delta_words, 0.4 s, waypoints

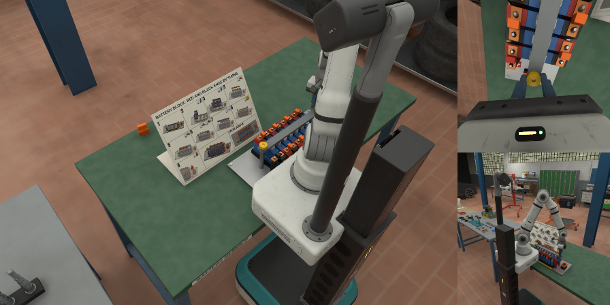R 347 969 1059, 0 100 0, -85 0 53, 29. Base. Camera 1117, -1 76 65, 100 1 0

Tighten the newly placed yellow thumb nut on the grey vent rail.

R right 0 cw 52 close 10 B500500500
